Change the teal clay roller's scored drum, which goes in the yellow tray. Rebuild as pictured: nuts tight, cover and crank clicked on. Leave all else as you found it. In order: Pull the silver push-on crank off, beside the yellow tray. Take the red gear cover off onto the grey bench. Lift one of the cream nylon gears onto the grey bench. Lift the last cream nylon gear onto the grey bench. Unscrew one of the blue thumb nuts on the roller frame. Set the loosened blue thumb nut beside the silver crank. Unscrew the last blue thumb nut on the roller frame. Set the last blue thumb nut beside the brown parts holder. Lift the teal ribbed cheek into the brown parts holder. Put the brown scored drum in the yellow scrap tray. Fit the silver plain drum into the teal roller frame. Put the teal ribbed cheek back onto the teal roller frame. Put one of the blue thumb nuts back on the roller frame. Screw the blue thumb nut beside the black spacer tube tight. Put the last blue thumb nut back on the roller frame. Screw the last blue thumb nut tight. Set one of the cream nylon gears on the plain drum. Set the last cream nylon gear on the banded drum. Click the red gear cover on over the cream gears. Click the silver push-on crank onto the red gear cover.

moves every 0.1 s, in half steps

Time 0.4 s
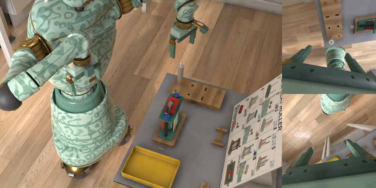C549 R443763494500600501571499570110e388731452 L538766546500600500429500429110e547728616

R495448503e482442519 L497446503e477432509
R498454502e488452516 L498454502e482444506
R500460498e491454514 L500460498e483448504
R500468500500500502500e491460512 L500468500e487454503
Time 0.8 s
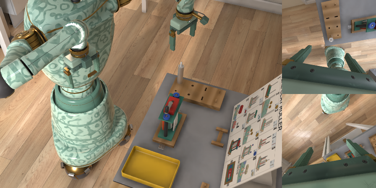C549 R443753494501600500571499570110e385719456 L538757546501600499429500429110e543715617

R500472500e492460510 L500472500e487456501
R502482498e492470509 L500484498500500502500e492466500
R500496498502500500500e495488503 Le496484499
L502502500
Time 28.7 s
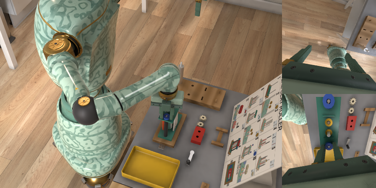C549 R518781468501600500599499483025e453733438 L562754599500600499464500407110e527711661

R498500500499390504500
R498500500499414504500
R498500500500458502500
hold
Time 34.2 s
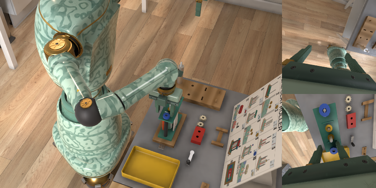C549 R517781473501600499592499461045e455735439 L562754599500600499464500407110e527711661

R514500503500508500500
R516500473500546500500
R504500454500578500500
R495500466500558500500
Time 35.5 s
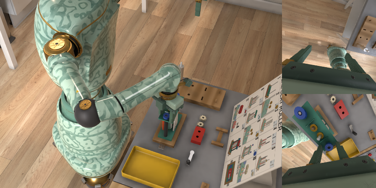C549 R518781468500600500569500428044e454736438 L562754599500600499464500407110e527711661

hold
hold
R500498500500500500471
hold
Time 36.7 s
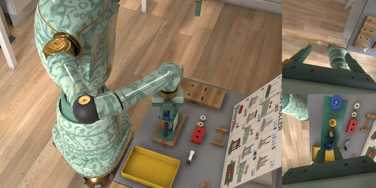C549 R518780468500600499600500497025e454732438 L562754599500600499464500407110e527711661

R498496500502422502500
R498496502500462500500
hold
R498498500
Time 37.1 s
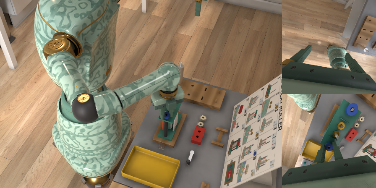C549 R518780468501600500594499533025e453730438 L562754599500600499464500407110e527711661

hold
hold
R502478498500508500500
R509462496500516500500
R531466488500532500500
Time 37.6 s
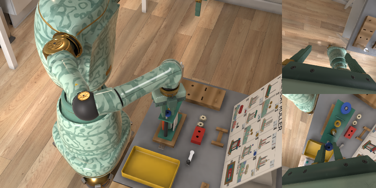C549 R520775468500600500597500525025e454728439 L562754599500600499464500407110e527711661

R556488479500546500500
R573522473498558500500
R576552471498566500500
R565574473498564498500
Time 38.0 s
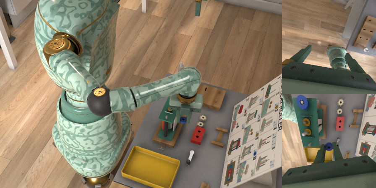C549 R535781462499600501598501480025e465730445 L562754599500600499464500407110e527711661

R552586478497554495500e538562523
R538596486498532498500
R526602491498512498500
R516604493
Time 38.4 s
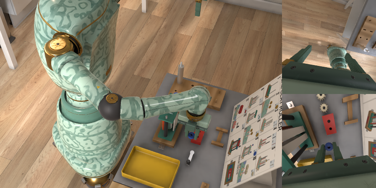C549 R543799459499600500592501461025e472743450 L562754599500600499464500407110e527711661

R509600496
R502576500
R500546500
R498520500
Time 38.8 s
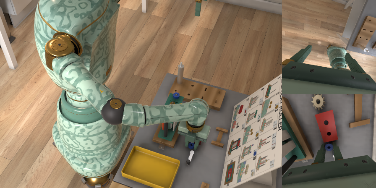C549 R544816458500600499592500461025e473752452 L562754599500600499464500407110e527711661

hold
hold
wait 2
R500502502500500500516
hold
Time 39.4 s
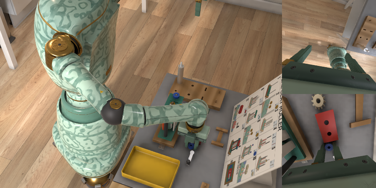C549 R544817458500600499592500461036e473752452 L562754599500600499464500407110e527711661

R500500500
hold
R498492500
R498462502
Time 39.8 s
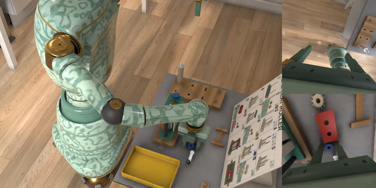C549 R544817458500600499592500461041e473752452 L562754599500600499464500407110e527711661

R500426502
R496404507
R493396513500502500504
R491396521500510500500
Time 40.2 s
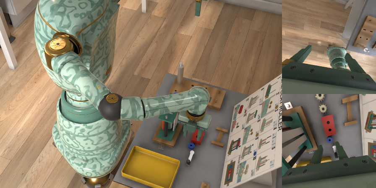C549 R543798460501600499592499461045e472742450 L562754599500600499464500407110e527711661

R487398530500520500500
R482406545500538500500
R477414558500554500500e500468502
R470430571502560500500
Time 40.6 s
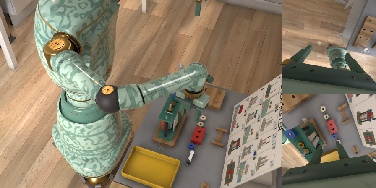C549 R540780467501600499582499443045e471732449 L562754599500600499464500407110e527711661

R466448583502562500500
R462472592500562500500
R461496594500558500500
R469524575502544500500
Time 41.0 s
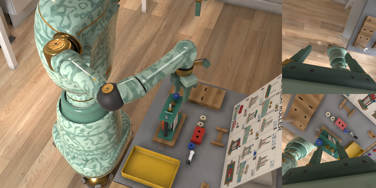C549 R533771485501600499549499413045e472732451 L562754599500600499464500407110e527711661

R479542551502526500500
R489546524502512500500
R494540509
R498524502
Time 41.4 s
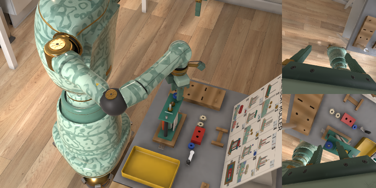C549 R529780494500600500533500406045e473739451 L562754599500600499464500407110e527712661

R498508500500500500471
hold
hold
hold
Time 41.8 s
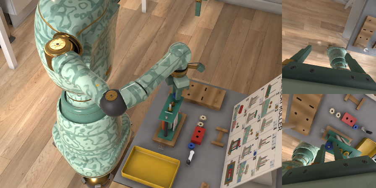C549 R529781494500600500533500405025e473740451 L562754599500600499464500407110e527711661

R500500502500492500500
R500500502500454500500
R500500500500412500500e500486500
R500500500500392502500
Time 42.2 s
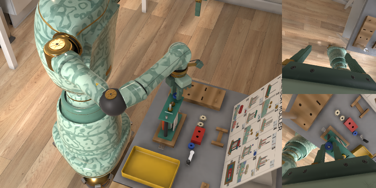C549 R529781494500600500553500415025e473738451 L562754598500600499464500407110e527711661

R498500500500388502500
R498500500500388502500
R498500500500388502500e498484500
R500500500500388502500
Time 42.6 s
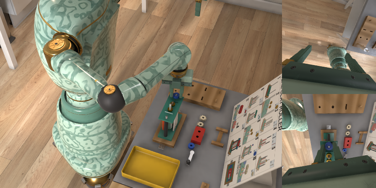C549 R529781494501600500599499483025e472733450 L562754599500600499464500407110e527712661

R500500500499396504500
R498500500499436504500
R498500500500478502500
hold
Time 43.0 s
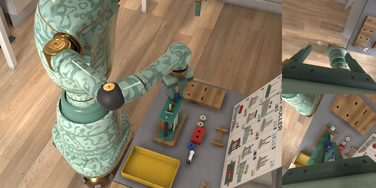C549 R529781494501600500591499542025e472731451 L562754599500600499464500407110e527712661

hold
R500500500498500502519
hold
hold
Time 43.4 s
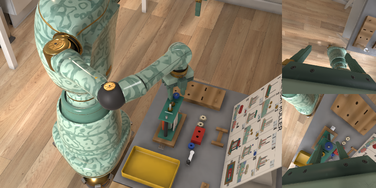C549 R529781494500600500591500542044e472730451 L562754599500600499464500407110e527711661

hold
R498498500500526500500
R498500502500570498500
R493498503500600498500
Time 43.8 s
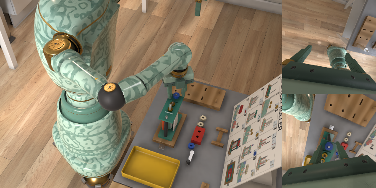C549 R529781494500600500600500509044e472731451 L562754599500600499464500407110e527711661

R484498507500610498500
R485498513500586498500
R495498522500542500500
R496498530
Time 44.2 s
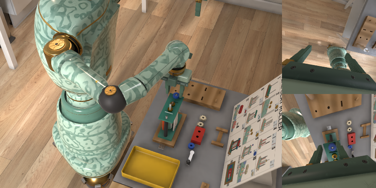C549 R528781497500600499592500460045e473734451 L562754598500600499464500407110e527711661

R487498532e510510508
R473498529
R461498518
R462498498
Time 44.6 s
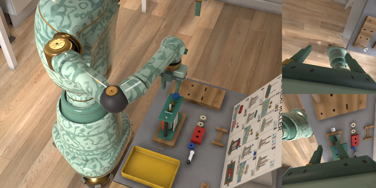C549 R523781502501600500592499462044e474736452 L562754599500600499464499407110e527712661

R471500483
R480500471
R487500466
R495500466
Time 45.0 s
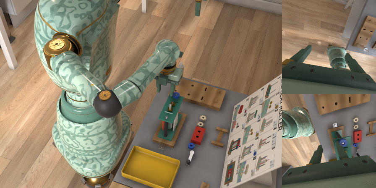C549 R518781497500600500592500461043e469736448 L561754598500600499464500407110e527712661

R503500466
R515500468
R530502474
R537502492
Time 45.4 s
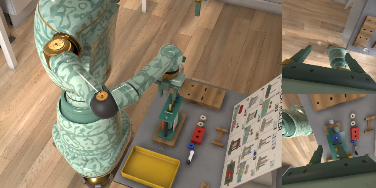C549 R522781491499600500592501460044e467735446 L561754598500600500464500407110e527712661

R535500510
R527500524
R518502532
R509500535
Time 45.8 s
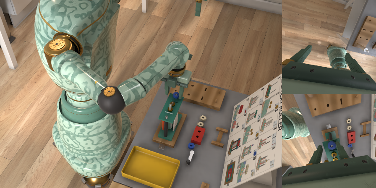C549 R527781496500600499592500460044e472735450 L562754599500600499464500407110e527712661

R501500535
R491500533
R475498529502498500500
R463498519
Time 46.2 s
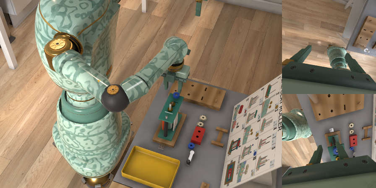C549 R525781502501600499592499461044e474735452 L562754599500600499464499407110e527712661

R461498500
R470500485
R477500473
R487500466
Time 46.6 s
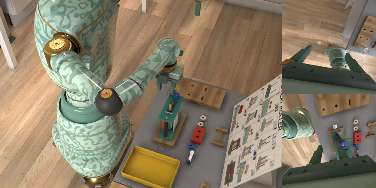C549 R519781499500600500592500461044e470735448 L561754599500600499464500407110e527712661

R493502466
R500500469
R515500468
R528502475
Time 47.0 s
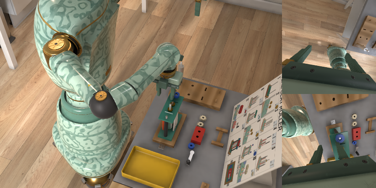C549 R520780493500600500592500461043e466735446 L561754598501600499464500407110e527712661

R537502490
R533500507
R528500522
R519500535
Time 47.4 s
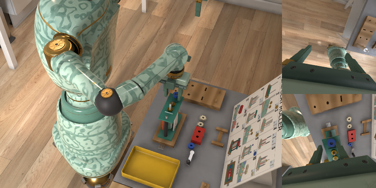C549 R526781494500600500592500460044e470734448 L562754598500600500464500407110e527712661

R511498535
R501498531e519510516
R491498531
R494500525
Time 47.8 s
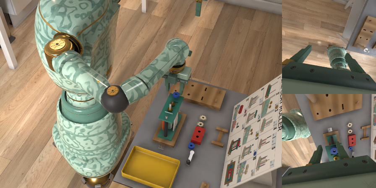C549 R527781500501600500592499461044e474735452 L562754599500600499464500407110e527711661

R509500514
R519500488500524500500
R511502459500566500500
R499502457500572500500
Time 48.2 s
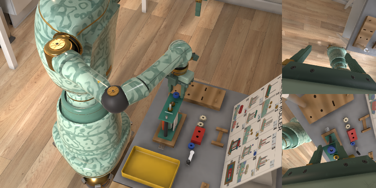C549 R530781496500600500576500435044e475736452 L562754599500600499464500407110e527712661

R495498476500540500500
hold
hold
hold
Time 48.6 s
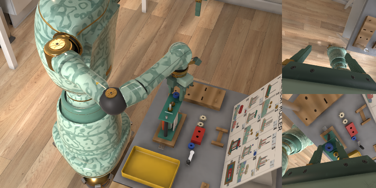C549 R529781494500600500570500428044e473737451 L562754599500600499464500407110e527712661

R498500500500500498471
hold
R498498502500500500500
hold
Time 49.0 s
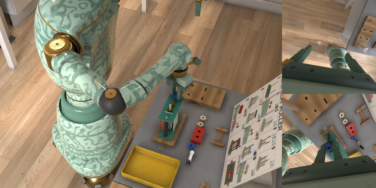C549 R529781494500600500569500428023e473737451 L562754599500600499464500407110e527712661

R500498500500478500500
R500498500500436500500
R498496500500408502500
R498494500500400502500
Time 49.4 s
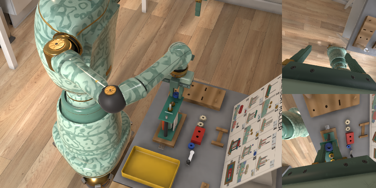C549 R529781494500600500595500470023e473734451 L562754599500600499464500407110e527711661

R500494500500400500500e498484500
R500496500500400500500
R498498500500422502500
R498498500500462502500
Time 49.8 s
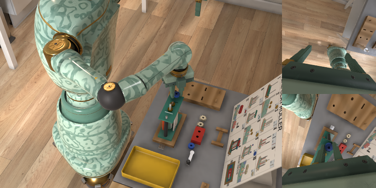C549 R529780494500600500595500532023e472730451 L562754599500600499464500407110e527712661

hold
hold
R502476502500508500500
R506454501500516500500
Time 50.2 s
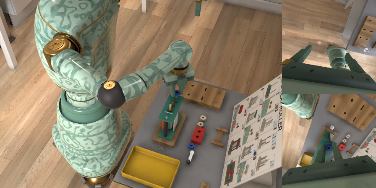C549 R529778494500600500595500531023e473729451 L562754599500600499464500407110e527712661

R520458504500524500500
R537478510500532500500
R558508515498544498500
R574534516498556498500
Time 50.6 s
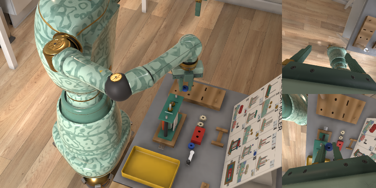C549 R539775497499600500600501501023e478727457 L562754599500600499464500407110e527712661

R574556516500560498500
R568566515498558498500
R561574513499544496500
R554580514499528496500
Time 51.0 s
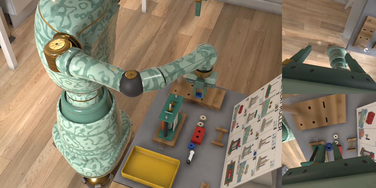C549 R554789499499600500594501465023e488736469 L562754599500600499464500407110e527712661

R546588512498514498500
R537592510
R525592506500500498500e512562539
R516588503
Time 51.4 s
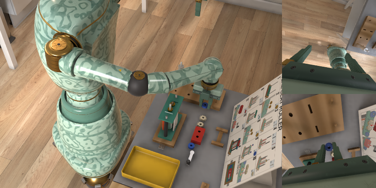C549 R561809501499600500592501461023e493747480 L562754599500600499464500407110e527711661

R506568501
R500542502
R498518500
R498506500
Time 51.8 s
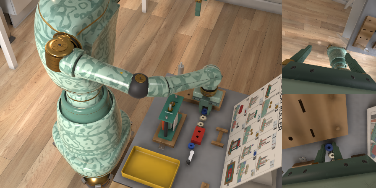C549 R562817501500600500592500461023e493753483 L562754599500600499464500407110e527711661

hold
hold
R500500500500500500517
hold
hold
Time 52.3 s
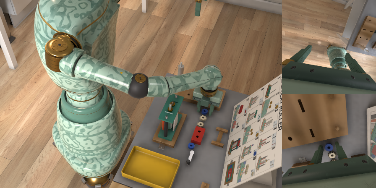C549 R562817501500600500592500461040e493753483 L562754599500600499464500407110e527711661

hold
R498492502
R498464500
R498432498
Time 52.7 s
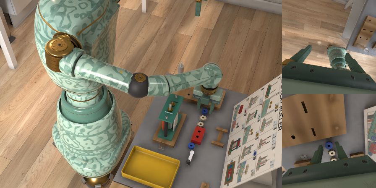C549 R562812501500600500592500461040e493752482 L562754599500600499464500407110e527711661

R495410497
R487402495500500500536
R480402489
R473404484
